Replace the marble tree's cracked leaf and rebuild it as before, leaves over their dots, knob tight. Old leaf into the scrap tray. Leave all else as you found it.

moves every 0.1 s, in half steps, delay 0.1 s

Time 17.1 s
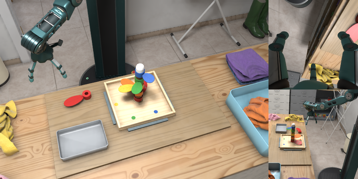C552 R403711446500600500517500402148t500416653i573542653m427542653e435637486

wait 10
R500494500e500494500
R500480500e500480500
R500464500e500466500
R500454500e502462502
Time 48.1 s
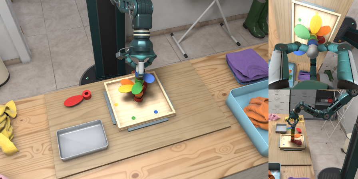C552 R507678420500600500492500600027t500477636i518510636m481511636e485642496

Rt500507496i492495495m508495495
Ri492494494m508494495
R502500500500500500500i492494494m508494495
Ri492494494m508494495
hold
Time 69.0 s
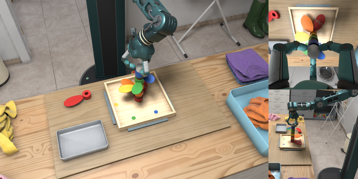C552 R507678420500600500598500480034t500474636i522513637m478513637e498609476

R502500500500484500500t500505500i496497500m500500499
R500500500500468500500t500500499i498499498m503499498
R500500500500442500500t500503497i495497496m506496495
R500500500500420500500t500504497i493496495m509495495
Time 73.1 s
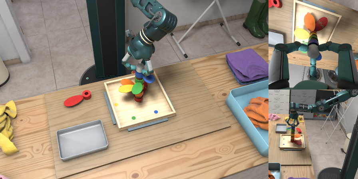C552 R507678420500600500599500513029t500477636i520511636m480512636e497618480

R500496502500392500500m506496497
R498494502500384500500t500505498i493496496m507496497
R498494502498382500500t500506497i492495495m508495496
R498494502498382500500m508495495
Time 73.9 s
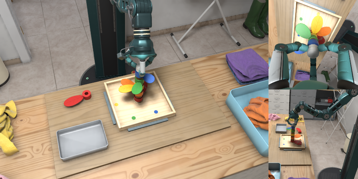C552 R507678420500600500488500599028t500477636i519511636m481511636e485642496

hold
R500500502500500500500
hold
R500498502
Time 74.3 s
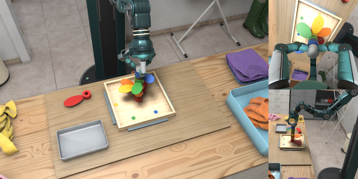C552 R507678420500600500485500599028t500478636i519511636m481511636e484642496

hold
Ri492495495m507495496
R500496500t500502499i496498498m503498498
R500494500500502500500t500499500i500500501m500500501
R500492500498512500500i501500500m499500500
R500494500498526500500t500498499i501501499m499501499
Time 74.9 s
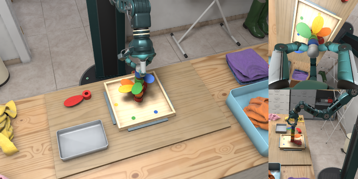C552 R507677420500600500487500599030t500476637i520511637m480512637e484641496

R500498502500558500500i501501499m499501499
R500502502502594500500
R502502500502612500500t500499500
R502502498500618500500
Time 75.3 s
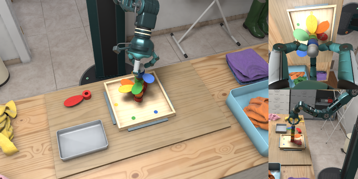C552 R507677420500600501538499592033t500474636i521512637m478512636e488639495

R502502498500620500500
R500502500500618500500
R500500500500604502500t500501500
R498500498500584502500i501500500
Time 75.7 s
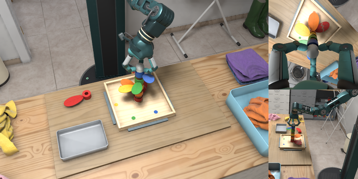C552 R507678420501600500595499530034t500474636i521512637m478513636e495628486

R500500498500574500500
R500500500500560500500
R500500502500532500500
hold
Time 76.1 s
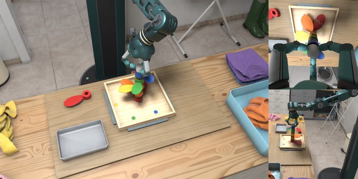C552 R507677420500600500598500481034t500474636i522513637m478513636e498611477

hold
R500500500t500501501i498499500m501499501
R500500500502496500500t500505501i495497500m504498501
R500500498500484500500t500505500m504498500
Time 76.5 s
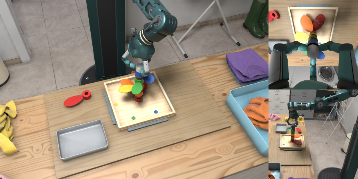C552 R507677420500600500598500480033t500475637i521512637m479512637e498610476

R500500498500466500500t500499500i495497500m501500500
R500500500500440500500t500501498i497498498m503498498
R502500500500418500500t500505497i494497496m507496496
R500500500500402500500t500508495i491495493m510494493
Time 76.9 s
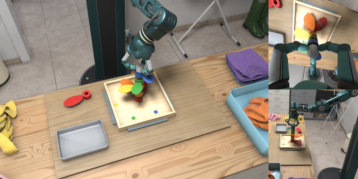C552 R507677420500600500599500513029t500476637i519511637m480512637e497618481

R500498500500390500500
R500496500498382500500t500508496
R500496500498382498500
R500498500500380500500t500507497i491494494
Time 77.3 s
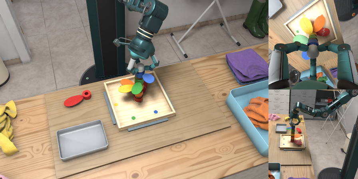C552 R507677420500600501557499582028t500477636i518511636m481511636e492634491

R500498500500382500500
R500498500498410500500
R500500500498456500500
R500500500500488500500
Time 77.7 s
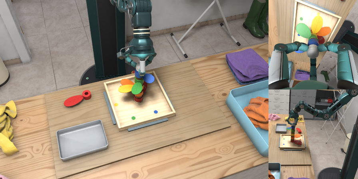C552 R507677420500600500487500599028t500477636i518511636m481511636e485641496

Rt500506497i493495495m507495496
Rt500505498i494496496m506496497
R500498500i494496496m506496497
R500494500i494496496
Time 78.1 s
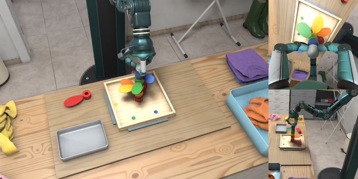C552 R507677420500600500485500599028t500476636i518511636m481511636e484641496

R500490500i494496496
R500490500
R500492500
hold
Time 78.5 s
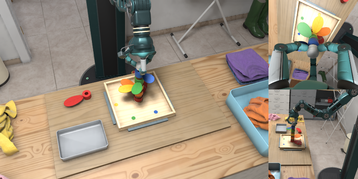C552 R507675420500600500485500599028t500476636i518511636m481511636e485641495

R500498500
hold
Ri494495496m506495497
Ri494495496m506495497
Ri494495495m506495496
Ri494495496m506495496
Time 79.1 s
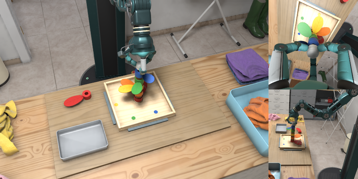C552 R507674420500600500485500599028t500476636i518511636m481511637e485641495

Ri494495496m506495496
R502496502i494495496m505495496
R506488508i494495496m505495496
R513492520500498500500i495495496m505495496
R525510537500496500500i495495496m505495497
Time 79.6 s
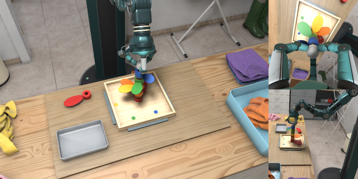C552 R507673420500600500485500599028t500476636i518511636m481511636e485641495

R536532551500494500500i495495496m505495497
R546548564500492500500i495495496m505495497
R550560570500490500500i495495496m505495497
R550566570500490500500i495495496m505495497
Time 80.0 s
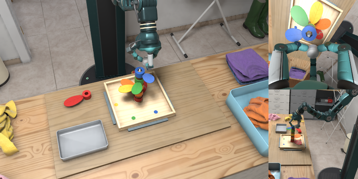C552 R515679431500600500481500598028t500476636i518511636m481511636e487646504

R550568568502490500500i495495496m505495497
R548570568502490500500i495495496m505495497
R548572566500490498500i495495496m505495497
R548572566500490498500i495495496m505495497
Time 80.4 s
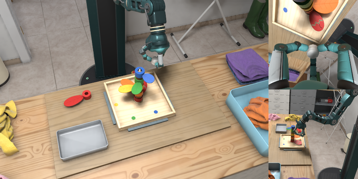C552 R526694446499600501473499596028t500476636i518511636m481511636e487653516

R546574566500488500500i495495496m505495497
R544576563500488500500t500506497i495495496m505495497
R540576557500488500500i495495496m505495497
R536572549500490498500i495494496m505495497
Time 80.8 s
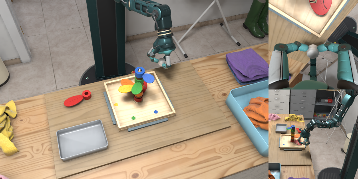C552 R536710460499600500465500594028t500477636i518511636m481511636e486656526

R529564539500492498500i494494495m506494496
R517548525t500507497i493493495m507493496
R508528512500498500500t500508496i492492494m508493495
R502512504t500506497i495494496m505495497
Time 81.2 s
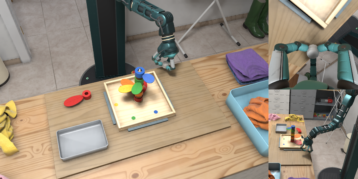C552 R542724468500600500460500592028t500477636i518511636m481511636e487657529

Ri495494496m505495497
Ri495494496m505495497
Ri495494496m505495497
Ri495494496m505495497
Ri495494497m505495497
Ri495494497m505495497
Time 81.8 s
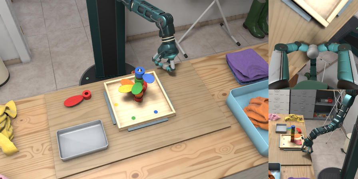C552 R542725469500600500460500591028t500477636i518511636m481511636e487657529

Ri495494496m505495497
R500508500i495494496m505495497
R502522498i495494496m505495497
R502530498i495494496m505495497
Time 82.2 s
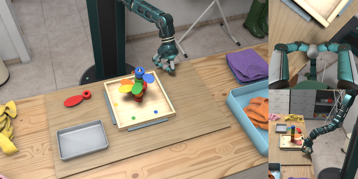C552 R542727469500600500460499591028t500477636i519511636m481511636e488657529

R500528500i495494496m505495497
R500518500i495494496m505494497
R500506500i495494496m505494497
Ri495494496m505494497
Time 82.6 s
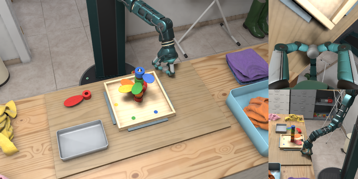C552 R542732469500600500460499591028t500477636i519511636m481511636e489656528

Ri495494496m505494497
Ri495494496m505494497
Rt500503498i497497498m502497498
Rt500499500i499500500m501500500
Ri501500500m499500500
Rt500499500i502501500m499501500
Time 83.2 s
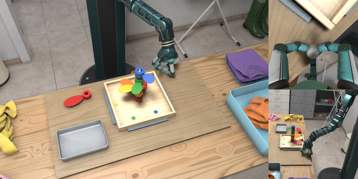C552 R542732469500600500460500591029t500476637i519511636m480511637e489656528

Rt500498500i502501500m498501500
Rt500497500i502501500m498501500
Rt500492501i508504500m493504500
Rt500494500
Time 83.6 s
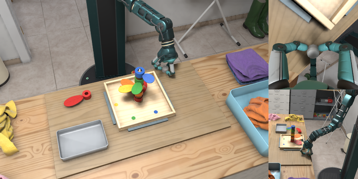C552 R542732469500600500460500591035t500473637i521512637m478513637e489656528

Rt500496500
hold
hold
hold
R500490500
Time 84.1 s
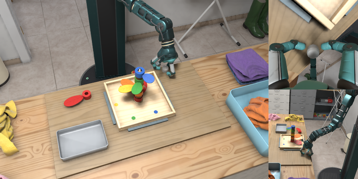C552 R542732469500600500460500591048t500467637i528516637m472516637e489656528

R500468500
R498450500
R496442496500502500500
R490434486500506500500
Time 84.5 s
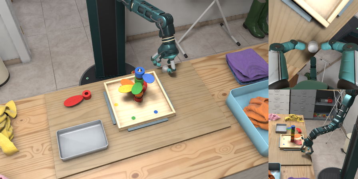C552 R542724469500600500460500592048t500467637i528516637m472516637e487657529

R481426471500512500500
R471422459500516500500
R466420451500518500500
R462422447500520500500
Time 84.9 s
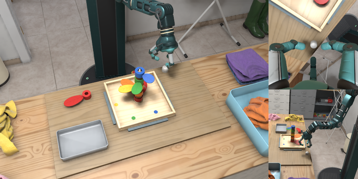C552 R537708462500600500468500595048t500467637i528516637m472516637e487657528

R460424445500522500500
R460426443500522502500
R458430441502522502500
R454434438502524502500
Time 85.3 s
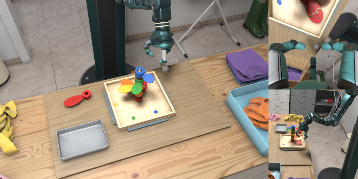C552 R529691450500600500484500599048t500467637i528516637m472516637e488654520

R452436436500524500500
R452440432500524500500
R450446430500524500500
R448454428500524502500
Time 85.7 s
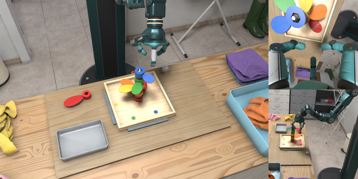C552 R518678435501600500503499600048t500467637i528516637m472516637e490648508

R448466428500522502500
R456484439498518500500
R471504459498512500500
R485512479500508500500
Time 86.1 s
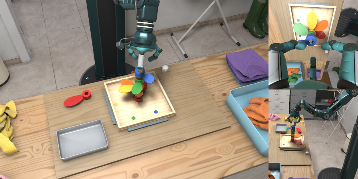C552 R508672421501600500518500598048t500467637i528516637m472516637e488640496

hold
hold
hold
R500500500
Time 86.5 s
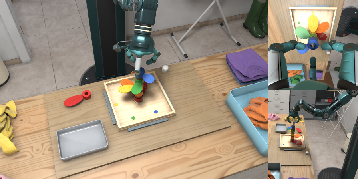C552 R507673420501600501520499598048t500467637i528516637m472516637e488639494

hold
hold
R500508500
R500520500500502502500
R500534500
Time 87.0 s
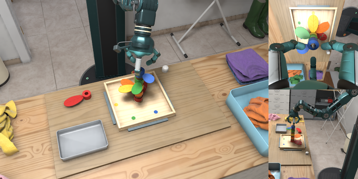C552 R507675420500600501520499598048t500467637i528516637m472516637e488639495

R500542500
R500538500
R500528500
R500514500
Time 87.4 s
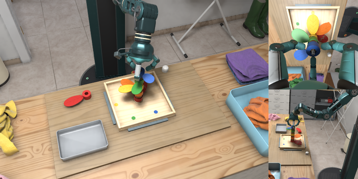C552 R507683420500600501521500598048t500467637i528516637m472516637e487641496

hold
hold
Rt500503500i498499500m502499500
Rt500505500i496497500m504498500
hold
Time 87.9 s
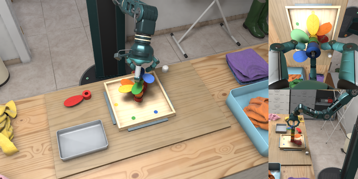C552 R507684420500600500521500598046t500469637i527516637m473516637e487641497

Rt500504500i496497500m505497500
Rt500506500i496497500m505497500
Ri496497500m505497500
Ri496497500m505497500
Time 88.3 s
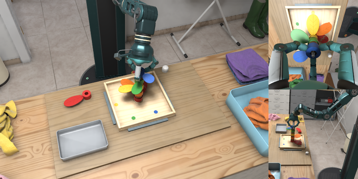C552 R507684420500600500521500598034t500475637i522513637m478513637e487641497

Rt500499498i498499498m503499498
Rt500502497i495497496m505497496
Rt500504496i493496495m507496494
R500498500t500504498m507496496
R500478500
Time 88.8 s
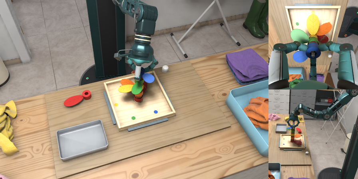C552 R507684420500600500521500598032t500475636i521512636m480512636e487641497

R500458500
R500446500
R504448502i494496497
R518466513500496500500
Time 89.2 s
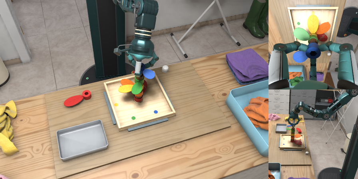C552 R507676420500600500521500598031t500475636i521512636m480512636e488640495

R533488525500490500500
R553516540500484500500
R568538550500480500500
R574556552500480500500
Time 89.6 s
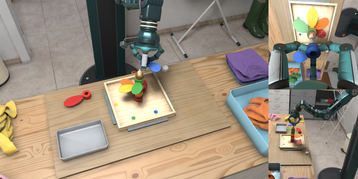C552 R514673425500600500514500599031t500475636i521512636m480512636e490641498

R572566552500480500500
R566572548500480500500
R565576546500480500500
R561580546502480498500
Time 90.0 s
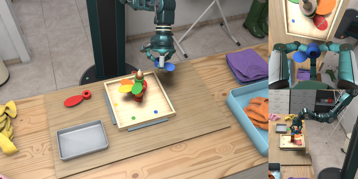C552 R529687436499600500499500600031t500475636i521512636m480512636e494646507

R559582544500482498500
R557586540500484498500
R553588538500484500500
R547586534500486500500
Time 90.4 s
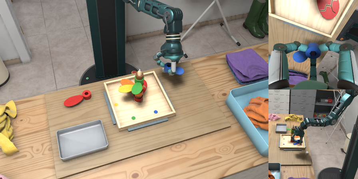C552 R542705445499600500485499599031t500475636i521512636m480512636e497648513

R539580527500488498500
R525562519498492498500
R512542510498496498500
R504520504i495495497m506496496
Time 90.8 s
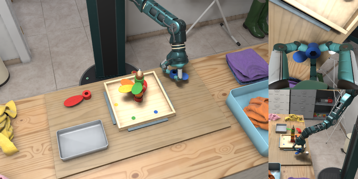C552 R551722452499600500476499597031t500475636i521512636m480512636e502646513

Ri495495497m506495496
R500500500500500500500i495495497m506495496
Ri495495497m506495497
Ri495495497m506495497
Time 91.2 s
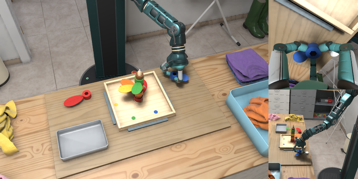C552 R551725452500600500476500597031t500475636i521512636m480512636e503645513

Ri495495497m506495497
Ri495495497m506495496
Ri495495497m506495496
R500502500i495495497m506495496
R500514500500502500500i495495497m506495496
